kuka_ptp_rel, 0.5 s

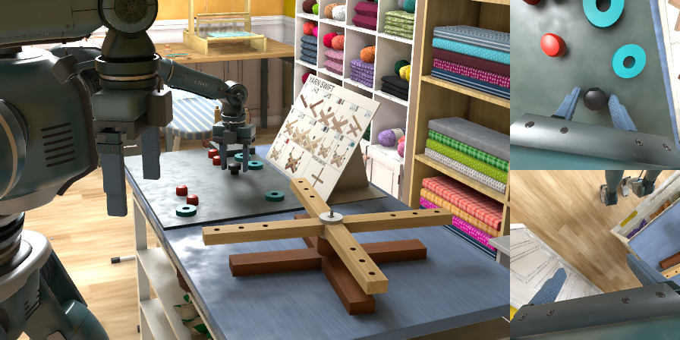R joints -8 126 29 110 -50 93 -147, 353 -326 360, 0 0 -100, 0 100 0, 110. L joints 89 95 -113 62 -78 68 47, 262 717 31, 1 0 -100, 99 -14 1, 53. Torso joints 399. Base. Camera 614 -1028 634, -16 93 -33, 99 17 0

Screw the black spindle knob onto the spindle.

L: PTP_REL {A1 -0.09, A2 0.00, A3 0.20, A4 -0.01, A5 -0.20, A6 0.26, A7 0.03}
L: GRIP(0.4)
